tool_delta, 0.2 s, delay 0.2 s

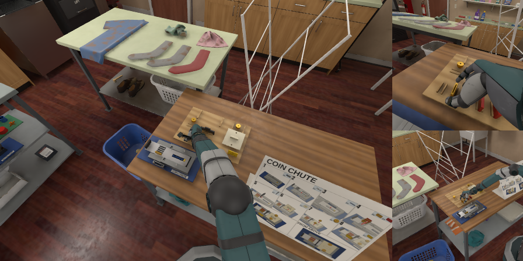R -44 789 524, -49 84 23, 42 0 91, 30, tips 15 16 125, 15 78 125, 7 43 74. Base. Head 85 55. Camera 825, 0 82 57, 100 0 0

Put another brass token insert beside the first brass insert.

R500500500500500500493t500505500i500495500m500500500 B500500500 E500500
